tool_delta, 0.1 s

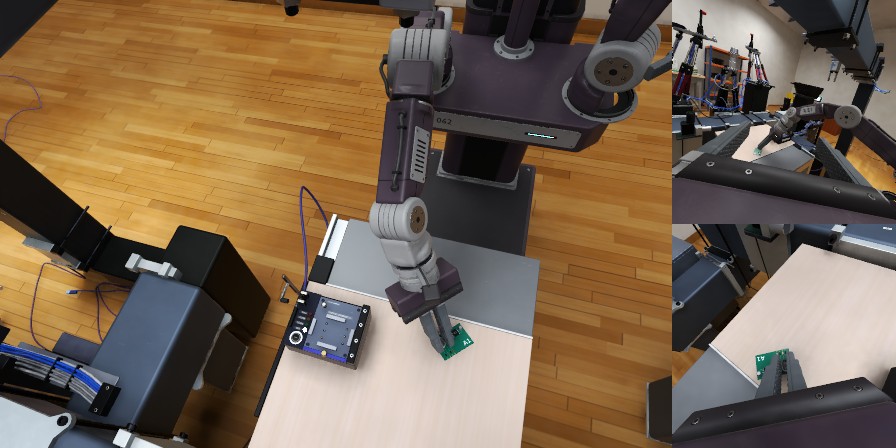R 95 774 197, 26 84 -48, -88 0 -48, 11. L 433 484 448, -90 7 -43, -43 1 90, 110. Camera 798, -10 86 50, 99 12 0

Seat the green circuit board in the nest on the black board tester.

R501503496501500498497 L500500500500500500500
